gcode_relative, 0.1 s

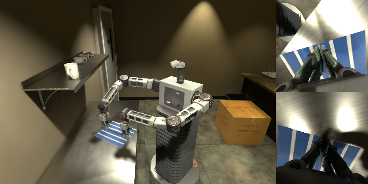R 604 -415 19, 1 0 -100, -97 -26 -1, 5. L 541 -179 18, -1 0 -100, 96 27 -1, 4. Camera 1216 727 944, -62 -67 -41, -73 68 -3

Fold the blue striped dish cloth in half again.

T1 G91 G1 X-0.4 Y0.3 Z0.0 A0.2 B-0.1 C0.0 S7.2
T2 G91 G1 X0.0 Y0.0 Z0.0 A0.0 B0.0 C0.0 S6.0
